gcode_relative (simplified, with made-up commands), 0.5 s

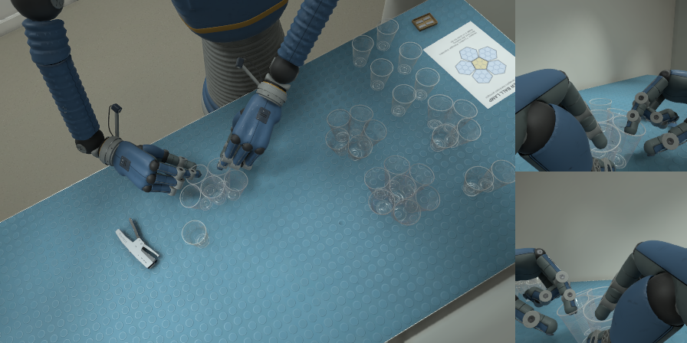R 724 -344 83, 20 78 -59, 87 14 47, 8, tips 26 50 198, 29 99 200, 11 70 119, -19 65 106. L 729 -238 87, 9 -66 -75, -86 33 -40, 7, tips 26 -51 198, 29 -99 200, 11 -70 119, -18 -65 106. Camera 1301 -192 1134, -43 3 -90, 32 94 -12

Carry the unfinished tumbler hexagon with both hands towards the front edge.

T1 G91 G1 X0.0 Y0.0 Z0.0 A0.0 B0.0 C0.0 S0.1
T1 M100 (thumb) 0.1 7.4 0.0
T1 M100 (index) 1.3 -11.3 0.2
T2 G91 G1 X0.0 Y0.0 Z0.0 A0.0 B0.0 C0.0 S0.0
T2 M100 (thumb) 0.0 -7.8 0.0
T2 M100 (index) 1.6 9.1 0.1
